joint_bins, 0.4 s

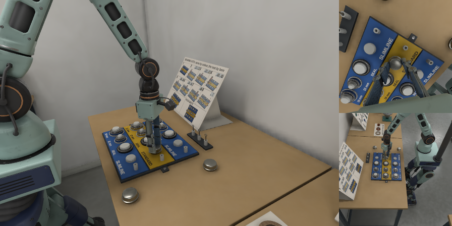R joints -10 26 -9 128 9 27 39, 403 10 34, 0 0 -100, -71 -70 0, 43. Torso joints 392. Base. Camera 188 -591 435, 39 83 -40, 89 -45 -6

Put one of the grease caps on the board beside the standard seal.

128 128 128 128 128 128 128 100 128 128 128 128
